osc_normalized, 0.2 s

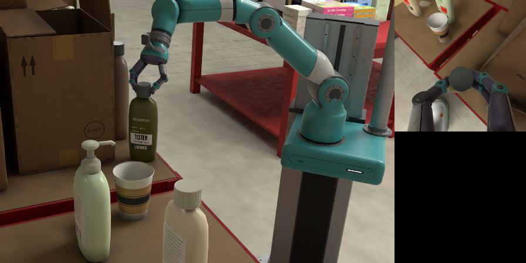R 412 -441 204, 65 -1 -76, -1 -100 0, 30, tips 0 -21 122, 10 23 123, -10 23 123. Camera 1625 75 674, -87 -26 -41, -31 95 5

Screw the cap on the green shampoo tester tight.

[0.003, 0.002, -0.004, -0.008, -0.004, -0.288, 0.72, 0.000, 0.000, 0.000, 0.000, 0.000, 0.000, 0.000, 0.000, 0.000]
